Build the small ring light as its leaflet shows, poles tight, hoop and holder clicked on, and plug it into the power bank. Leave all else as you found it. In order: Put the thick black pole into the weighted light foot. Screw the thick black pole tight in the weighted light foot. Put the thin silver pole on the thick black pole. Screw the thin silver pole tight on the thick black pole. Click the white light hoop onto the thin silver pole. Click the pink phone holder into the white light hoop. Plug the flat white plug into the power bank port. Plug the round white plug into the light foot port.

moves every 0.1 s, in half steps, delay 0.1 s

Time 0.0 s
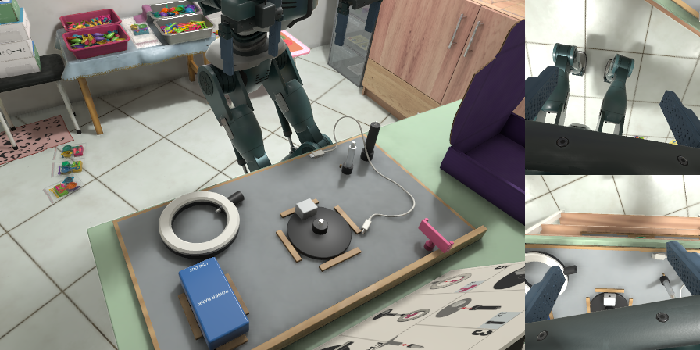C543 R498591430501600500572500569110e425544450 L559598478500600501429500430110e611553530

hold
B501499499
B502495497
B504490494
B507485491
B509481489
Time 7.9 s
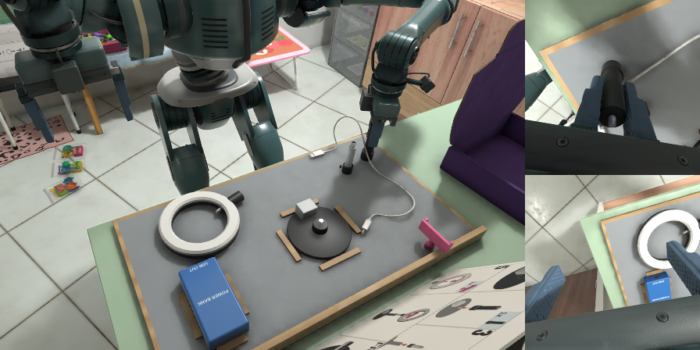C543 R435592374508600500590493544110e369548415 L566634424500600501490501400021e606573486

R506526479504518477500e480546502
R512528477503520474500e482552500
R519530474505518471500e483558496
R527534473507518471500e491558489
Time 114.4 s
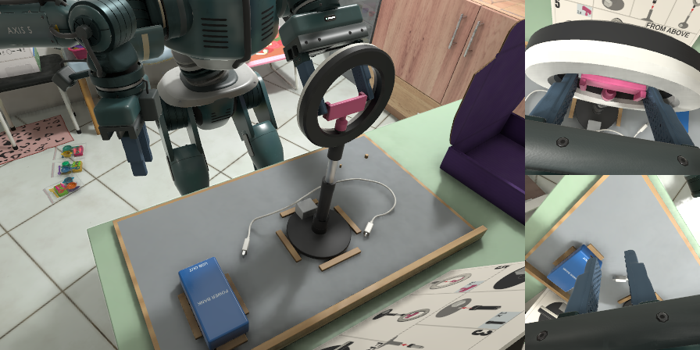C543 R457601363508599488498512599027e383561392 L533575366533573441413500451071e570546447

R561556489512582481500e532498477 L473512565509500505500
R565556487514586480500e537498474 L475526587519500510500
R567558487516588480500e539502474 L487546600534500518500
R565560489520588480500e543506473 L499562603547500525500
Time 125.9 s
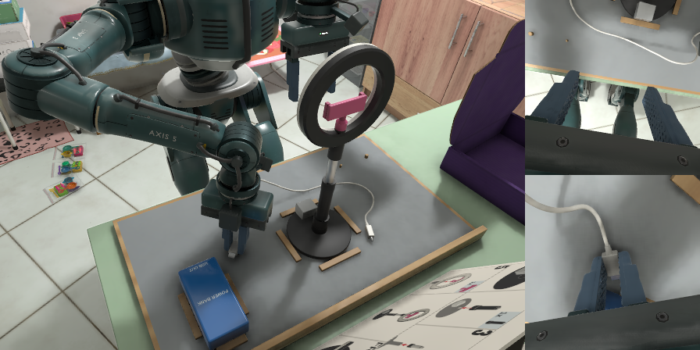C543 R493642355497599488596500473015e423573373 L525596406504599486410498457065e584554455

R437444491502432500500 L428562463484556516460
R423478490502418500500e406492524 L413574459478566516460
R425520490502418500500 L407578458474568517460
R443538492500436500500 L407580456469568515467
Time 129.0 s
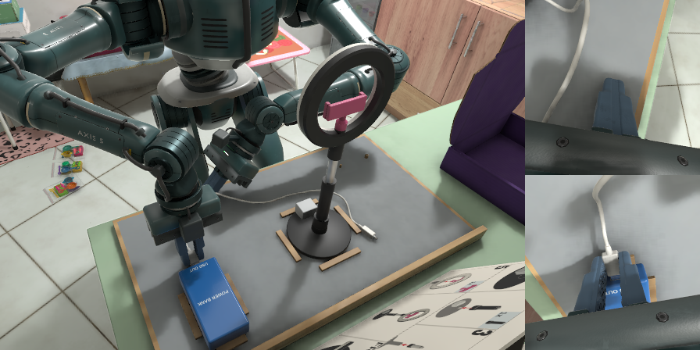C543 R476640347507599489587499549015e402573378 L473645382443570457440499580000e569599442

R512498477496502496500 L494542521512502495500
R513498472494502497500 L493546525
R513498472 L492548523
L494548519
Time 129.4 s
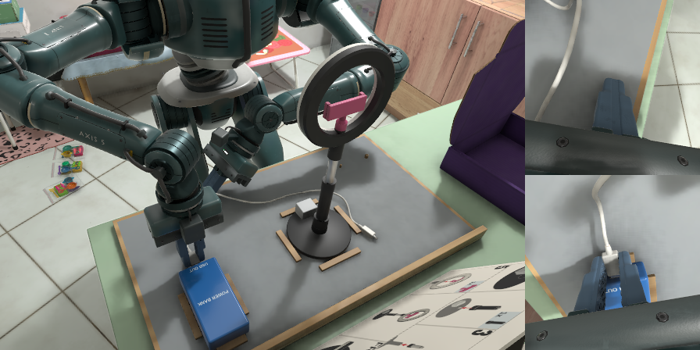C543 R476640346506599490587500549015e403574378 L473645384443571457440500580000e569599442

hold
L506548503511500491500
hold
R508498481
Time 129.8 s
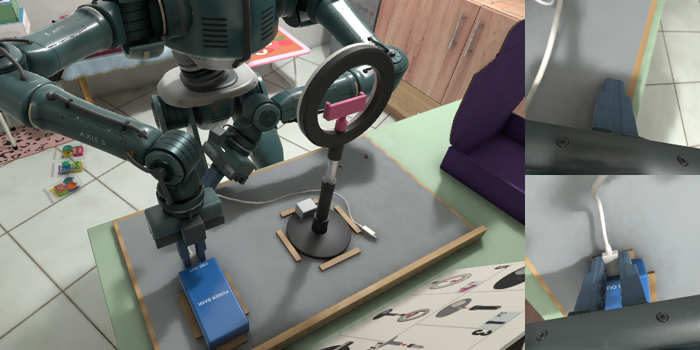C543 R476640345507599489587500548015e404574378 L471645385442571459441498580000e569600442

R508498483 L508546501
R505498487496500496500 L510540495507498493500
R501500494498500496500 L511532489505498493500
R498502500 L514524482503496494500
R496502504500500500500 L516518476499496494500
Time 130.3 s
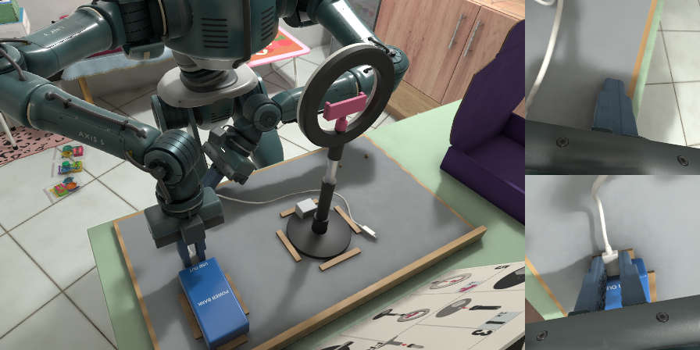C543 R476640345508599488588499548015e403574378 L471645385442571460441498581000e569599442

hold
L509516487502496496500
hold
hold
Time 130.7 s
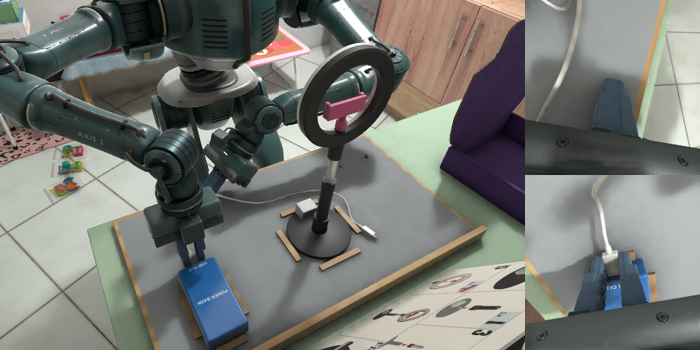C543 R476640346508599488588499548015e402574378 L473645383443571458440499580000e569599442

R498500502500498500512 L505498493500500496525
R498498502e500492500 L507476493500500498500
R495484509e496486502 L512440501
R495464513 L522420514500498500500
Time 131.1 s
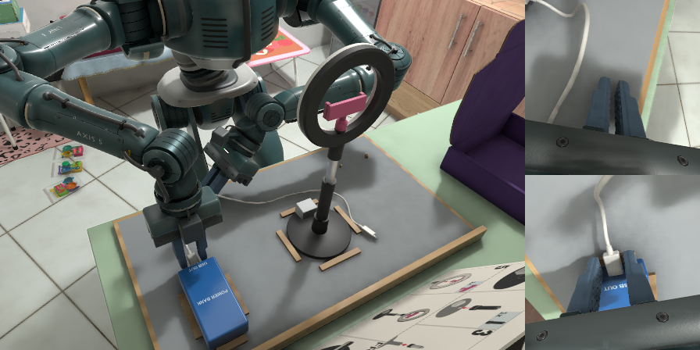C543 R476640346508599488587499549027e402573378 L474641382444571458440499580012e569597441

R494442517 L541416528502492500500
R498420516 L562420538508486499500
R503414512500502502500 L587448545516474498500
R509420505 L606480551522462498500
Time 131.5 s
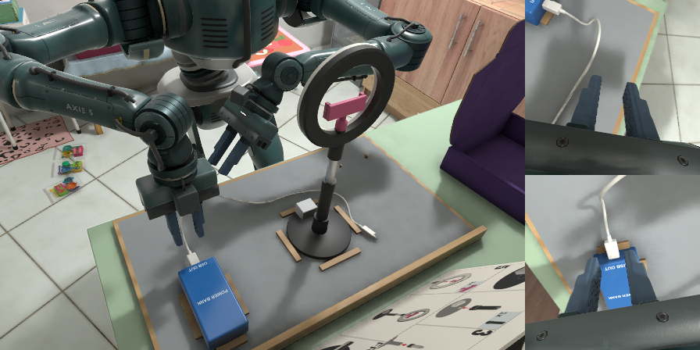C543 R475625349508599487587499549027e399569380 L485624388448573456433496574025e578587445

R508440501 L614498552522456498500
R506460501500500502500e508476501 L614500552522454498500
R502480500e508486499 L618502550522450498500
Re502496500 L623504543520444498500
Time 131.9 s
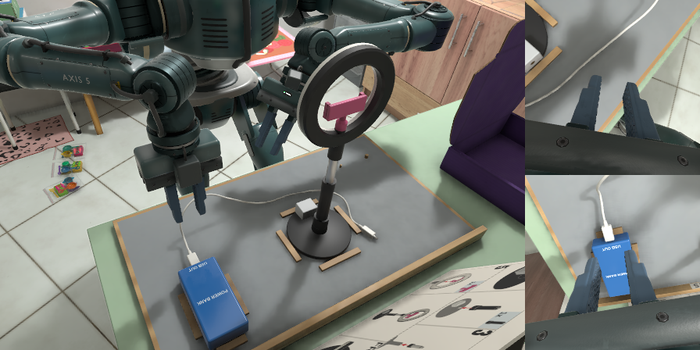C543 R476614350506599487587501548027e401564380 L509622400464581454413488547025e593582459

L625512519518438498500
L624520493518432498500
L614528460514428497500
L597534431510428497500
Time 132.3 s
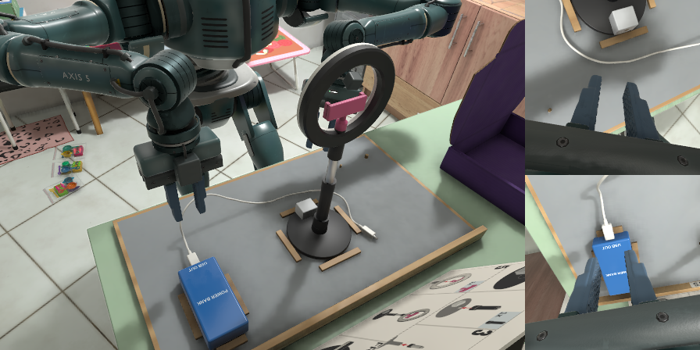C543 R476613350506599488587501548027e401563380 L535625402487587453401486500025e601580473

L575540408506436497500
L557540397502444498500
L544538401498450498500
L533532414498458496500
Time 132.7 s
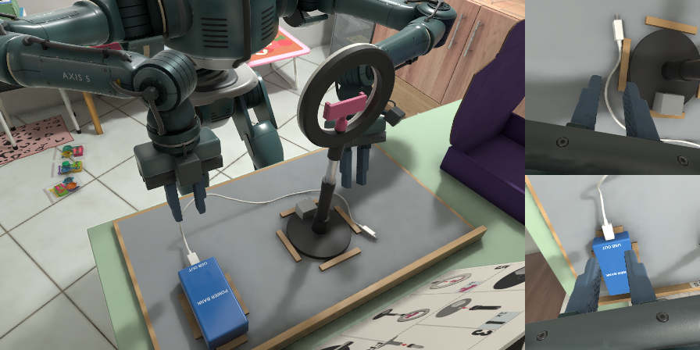C543 R476613350506599488588501548027e401563380 L551633382510589456411488456025e596582464

L523524435498470496500
L514516458496482498500
L508510479
L501504494498498500500
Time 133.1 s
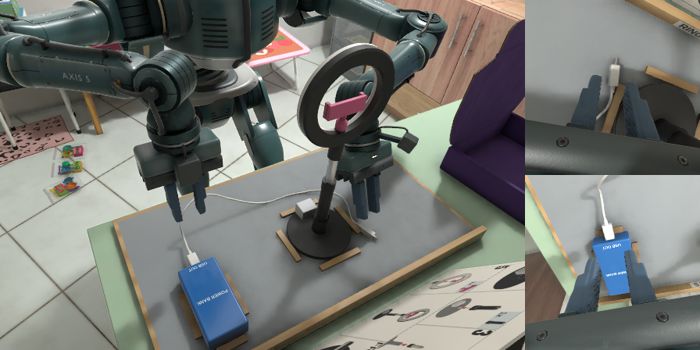C543 R476613350506599488587501548027e401563380 L555637370520588457422488439025e589585455

L500500498
hold
L500502498
L501516492
L504530485502500498500
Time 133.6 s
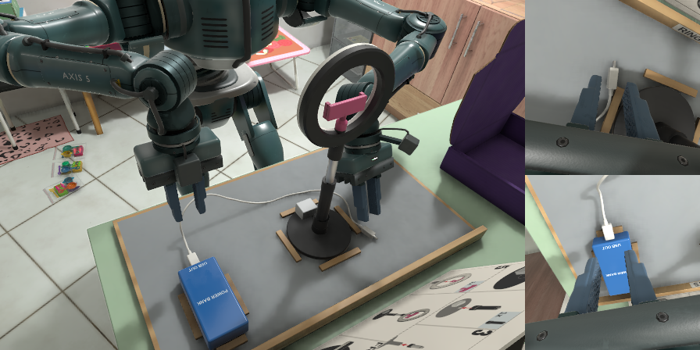C543 R476613350506599488587501548027e401563380 L556638370520588457422488439025e588585454

L504536483
L502532486500500500500
L503518492
hold
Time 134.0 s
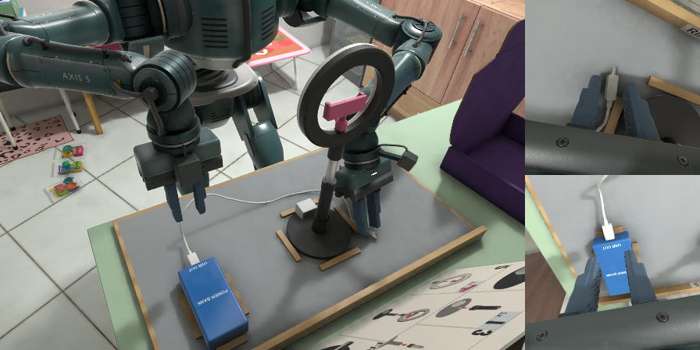C543 R476614350506599488588501548027e401563380 L556644367521588457422489439025e586588452

hold
L498500500
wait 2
L500502500500500500475
hold
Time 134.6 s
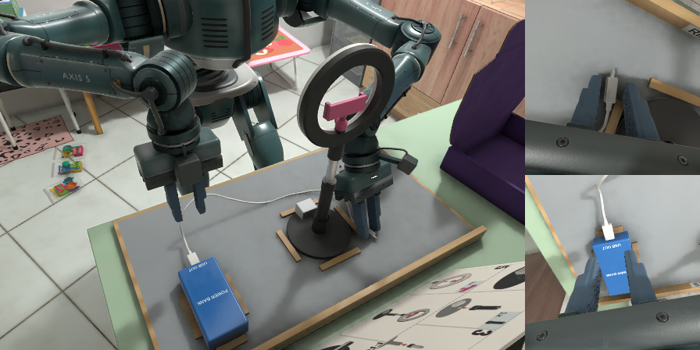C543 R476613350506599488587501548027e401563380 L556645366521588457422489439025e586589452

hold
hold
hold
hold
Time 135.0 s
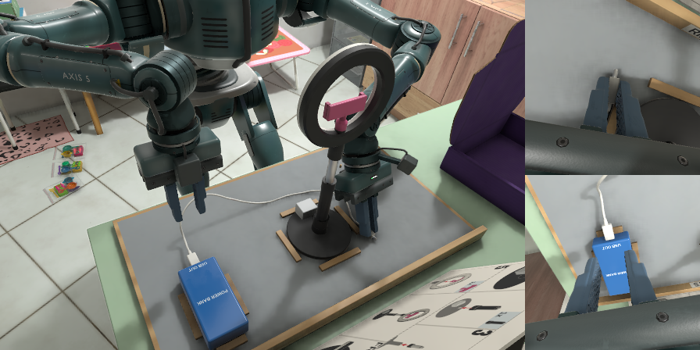C543 R476613350506599488587501548027e401563380 L557645366521588457422489439010e586589452

hold
R510508485505510493473 L499484510
R523518469511524487500 L496466523
R539528454518542480500 L483462548500504498500
R555534446525556473500 L466472576502506496500
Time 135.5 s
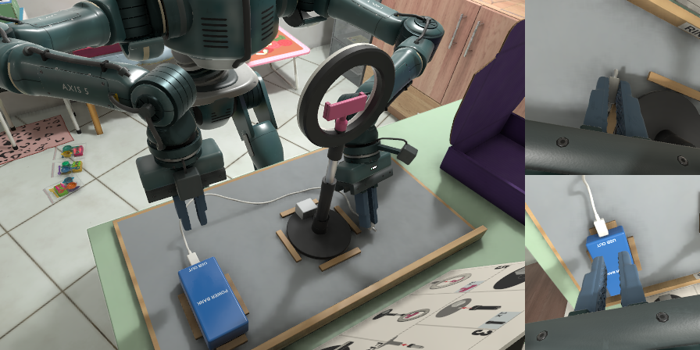C543 R480616345511599492593492537010e403564379 L556640370521588457421489439010e587587453

R570538456533566470500 L452486594503508494500
R580536475537568472500e552528482 L440496599503510494500
R590530498542568475500e553522486 L421504585505512491500
R599526520546568477500 L404508559505514491500
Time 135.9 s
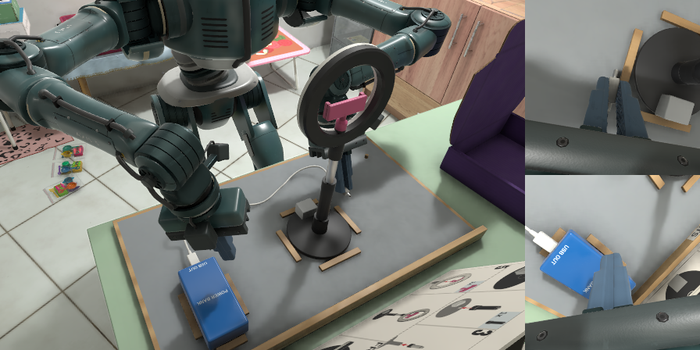C543 R495624338532595508594470485000e414571375 L544638390522587457417493445010e592585458

R603526541550564481500 L399510515505512491500
R606522555554562482500 L409512480503510494500
R609518561557560486500e546530495 L434510469504508496500
R607520561557554490500e548532499 L459504476
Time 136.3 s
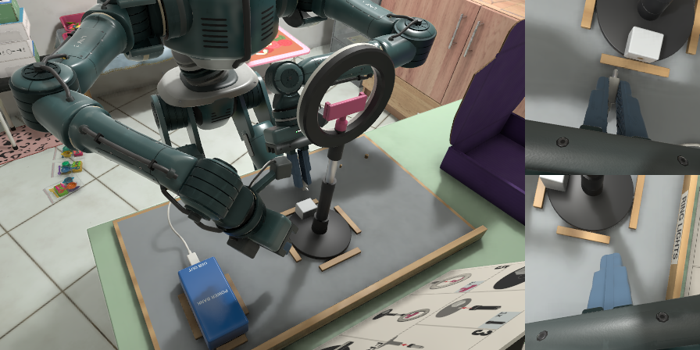C543 R518629347551582524570476433000e424578373 L524640391523587457412500452010e581585447

R598528556550542493500e552534500 L479502488500502500500
R579534546536528494500
R554532530518514498500
R532526519506506499500
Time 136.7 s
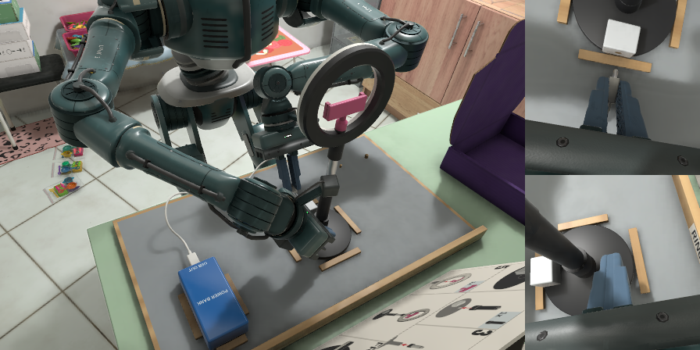C543 R537635358563570534548499412000e435584373 L520640389523588458412501453010e575586443

R515514506
hold
hold
hold
R495504507 L505502491
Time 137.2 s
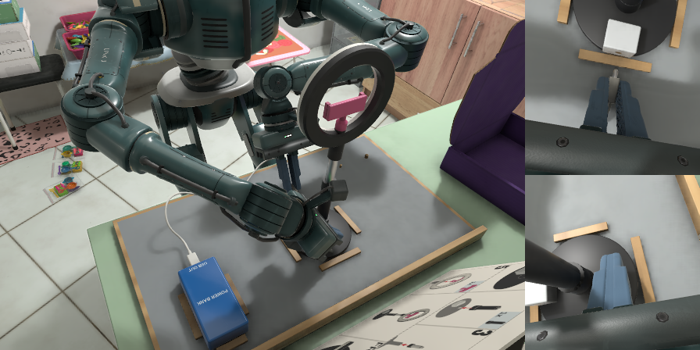C543 R540637359563570534547500412000e438587373 L520640389523588458412501453010e576586443

R491508513 L510502485
R492510515 L510504483
R493506513 L506504485
R497504506500498500500 L505502491
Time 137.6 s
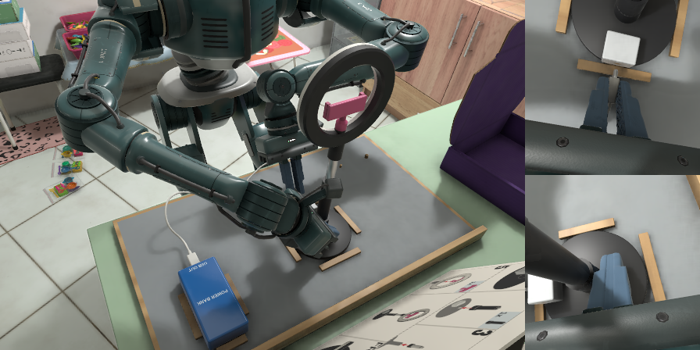C543 R539639362564570533547500412000e436587373 L522641386523588458412501453010e576586443

L504500496
L504500496
R498502504 L503500492
L505498489
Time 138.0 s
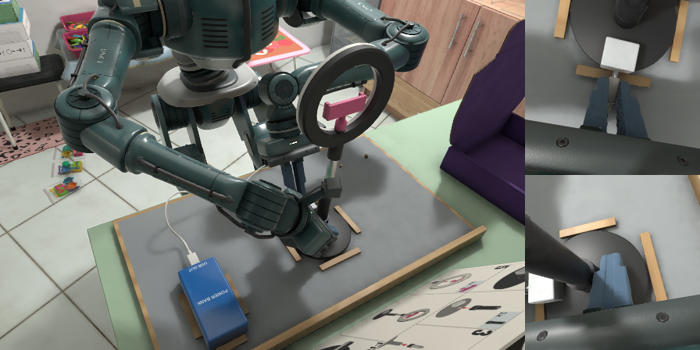C543 R538639362564569534547500412000e436587373 L523641385523588458412501453010e576586443

L507498487
hold
hold
hold
R498506514502496502500 L510498485
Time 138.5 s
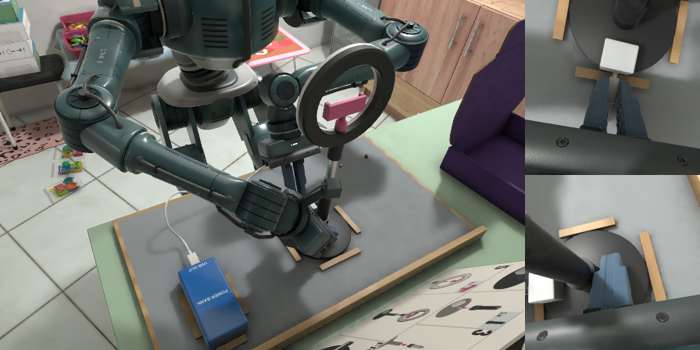C543 R538639362564570533547500412000e436587373 L523641384522588459412501453010e576586443

R498510522504494502500 L516496478494498497500
R497512528504494504500 L521496472
R498514534504492504500 L523496469
R502500496500502500510 L498500504500500500500
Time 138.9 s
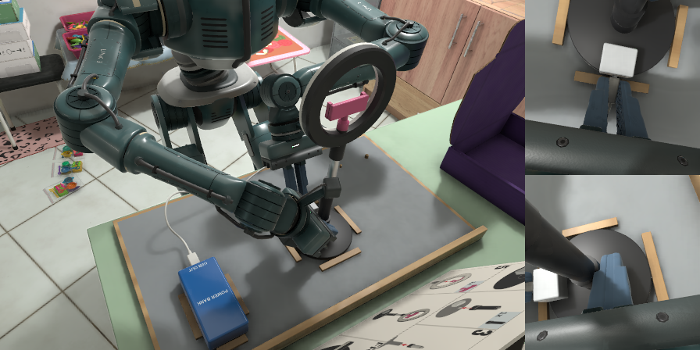C543 R538638362564569535547501412000e436588373 L524641382523588459412501453010e576586443

R502500496500500500505
hold
hold
hold
R502498498 L494500505500500500500
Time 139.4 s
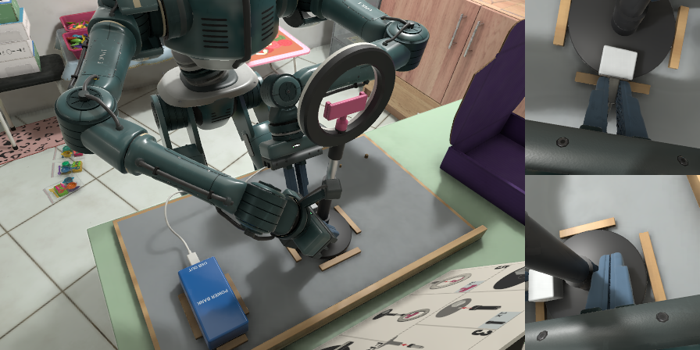C543 R538638362564569535547501412000e436588373 L524641383523588459412501453010e576586443

L495500507498500500500
hold
hold
hold
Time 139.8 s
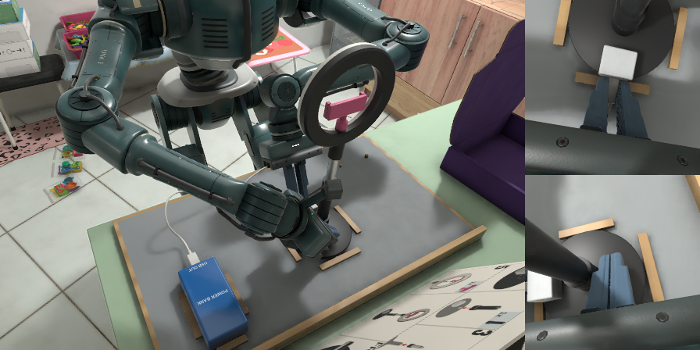C543 R539638361564569535547500412000e436588373 L524641383523587458412501453010e576586443

hold
R501492492498502500500 L493500507502502500512
R500484482 L493496509
R488472479 L489480513
R476468482 L492464515
R474470485 L492460515
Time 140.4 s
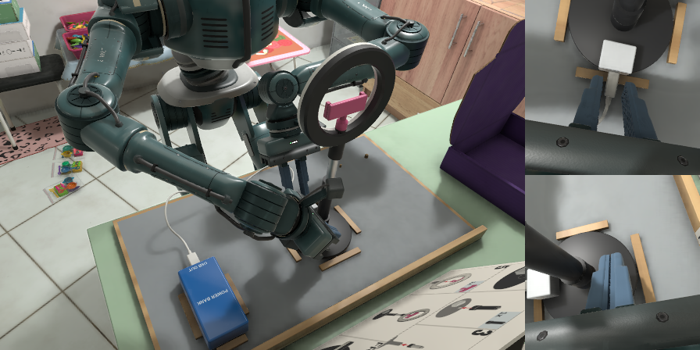C543 R538635359564569533547500412000e436586373 L523639385523588458411501454022e576585443

R481478490 L493466513
R491490495 L497480508
hold
R500500500
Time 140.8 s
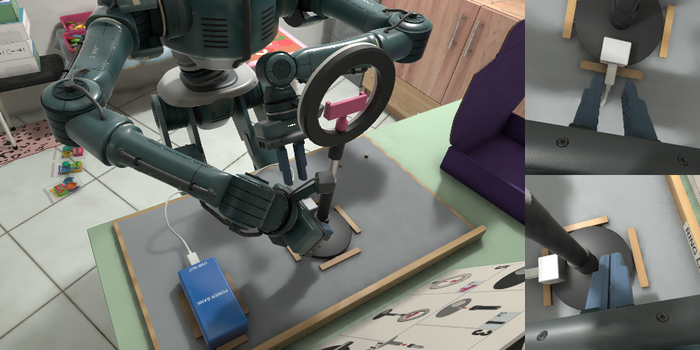C543 R534630356564569533547500412000e432584373 L521632387523588458411501454022e576581443

hold
R498498498500500500540 L502500500500500500538
R485492496500500500540 L509492509
R471484495500500500540 L520484522
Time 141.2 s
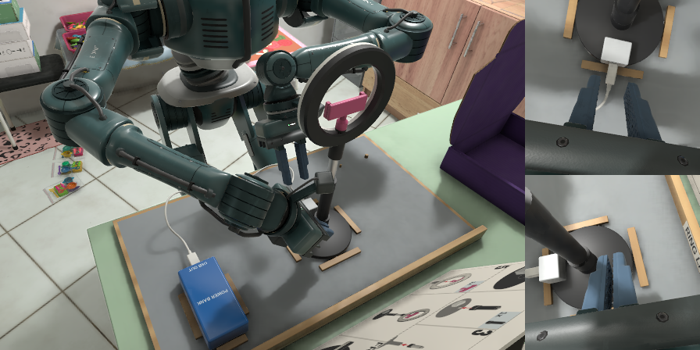C543 R533630356564569534547500412009e432584373 L522632387523588458411501454032e576581443

R453472493500500500540 L534472537
R436464489500500500538e444478502 L546464549
R420456484e434474505 L553456559
R414452485e429476510 L557454564
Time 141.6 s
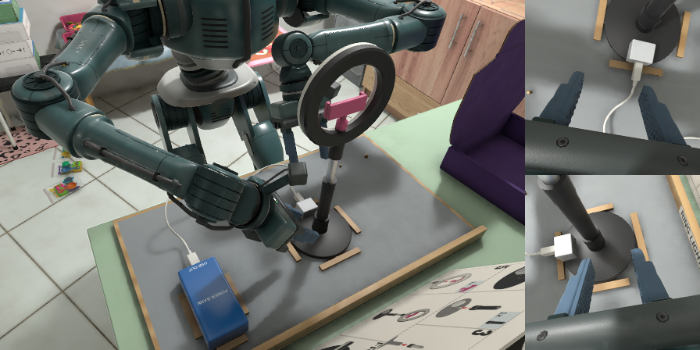C543 R521623354564569533547499411045e423581373 L530625396523588458411501454060e584578449

R420454486 L555456559
R434462489 L547462549
R453474493 L534474537
R469482493 L523482524
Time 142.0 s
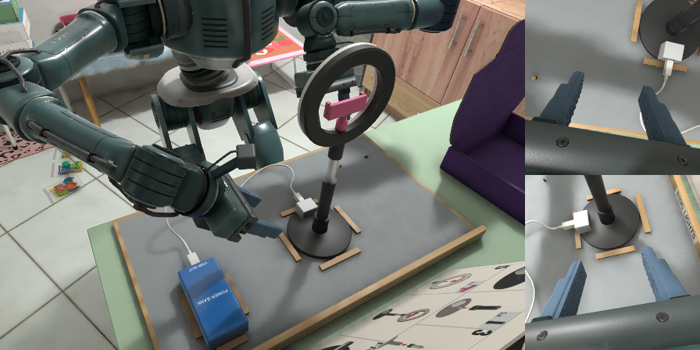C543 R505614351564569533546499411060e410577376 L541616408523588458411501454060e595573462

R485492496 L511492511
R496498498
L500500500
hold
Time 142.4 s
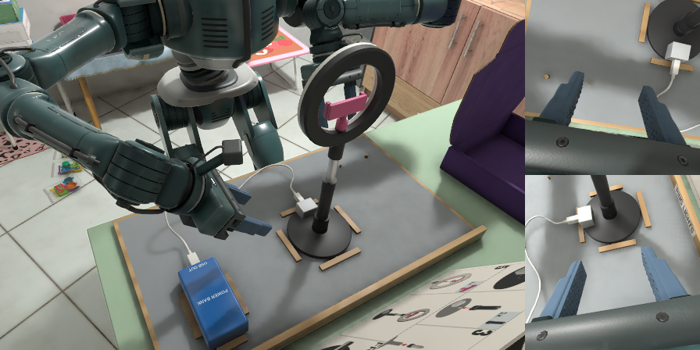C543 R502613350564569533547499412060e407576376 L543615410523588458411501454060e597572466

hold
hold
hold
hold
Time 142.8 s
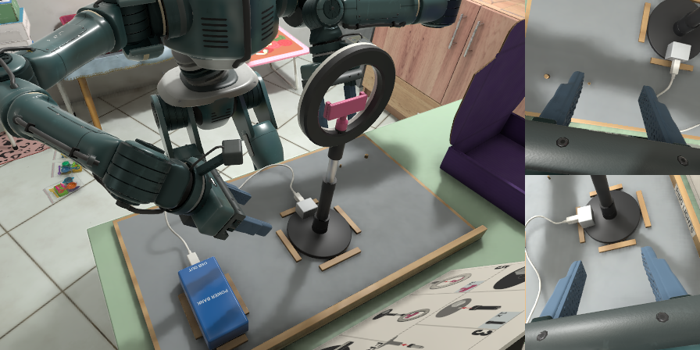C543 R502613350564570533547499412060e407576376 L543615411523588458411501454060e597572466

hold
hold
hold
hold
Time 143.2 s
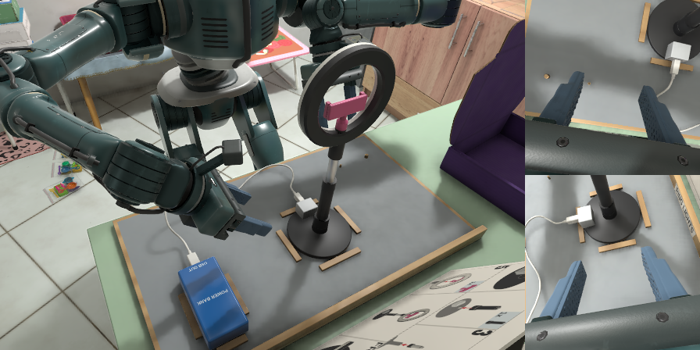C543 R502613350564570533547499412060e407576376 L543615411523588458411501454060e597572466

done
